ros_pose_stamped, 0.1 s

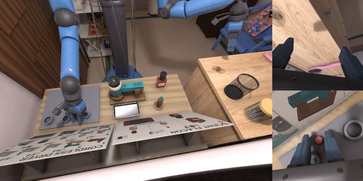R 613 -234 818, 40 -17 -90, -39 -92 0, 30. L 360 620 1045, 24 35 -90, -79 62 3, 94. Base. Camera 843 52 1461, -51 6 -86, 11 99 1
right_pose: {position: {x: 0.6133, y: -0.2345, z: 0.8184}, orientation: {x: 0.956, y: -0.194, z: 0.217, w: 0.044}}
right_gripper: {position: 0.0300}
left_pose: {position: {x: 0.3595, y: 0.6196, z: 1.0450}, orientation: {x: -0.425, y: 0.879, z: 0.107, w: 0.190}}
left_gripper: {position: 0.0940}
base: {forward: 0.0000, left: 0.0000, turn_left: 0.000}

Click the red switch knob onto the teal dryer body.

right_pose: {position: {x: 0.6126, y: -0.2347, z: 0.8081}, orientation: {x: 0.956, y: -0.194, z: 0.217, w: 0.044}}
left_pose: {position: {x: 0.3595, y: 0.6196, z: 1.0451}, orientation: {x: -0.425, y: 0.879, z: 0.107, w: 0.190}}
base: {forward: 0.0002, left: 0.0002, turn_left: 0.000}
